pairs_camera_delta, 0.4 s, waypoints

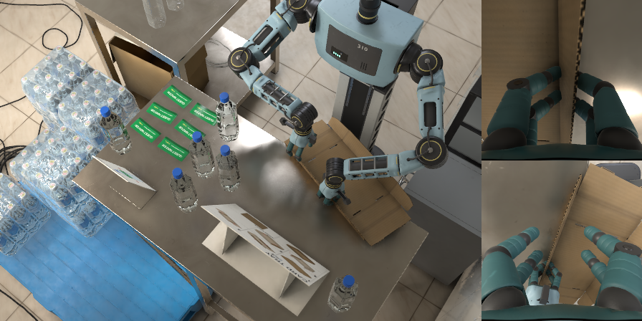R 216 -42 1935, 5 47 88, 59 -72 35, 56, tips 18 -36 131, 19 36 132, -19 36 131, -19 -35 131. L 327 137 1970, 6 47 88, -84 50 -21, 0, tips 19 6 130, 19 -6 130, -19 -6 130, -19 7 130. Base. Camera 1840, -5 -47 -88

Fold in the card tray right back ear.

R: position x=+10 y=+10 z=+3 grip=+1 thumb thumb_x=+0 thumb_y=+0 thumb_z=+0 index index_x=+0 index_y=+0 index_z=+0 middle middle_x=+0 middle_y=+0 middle_z=+0 ring ring_x=+0 ring_y=+0 ring_z=+0 | L: position x=-4 y=+6 z=-2 rotation rx=-0.1 ry=-1.4 rz=-2.7 thumb thumb_x=+0 thumb_y=-30 thumb_z=-20 index index_x=+0 index_y=+39 index_z=-34 middle middle_x=+0 middle_y=+39 middle_z=-34 ring ring_x=+0 ring_y=-40 ring_z=-35 | base forward=+0 left=+0 turn_left=+0.0
